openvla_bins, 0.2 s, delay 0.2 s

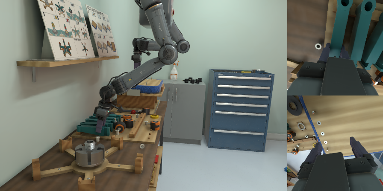R -48 -194 1833, -3 98 19, 15 -19 97, 94. L -235 180 1275, -23 95 22, 15 -19 97, 34. Base. Camera 474, 3 -98 -19

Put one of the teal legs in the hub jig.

128 128 128 128 128 128 255 130 101 117 128 114 125 0 128 128 128
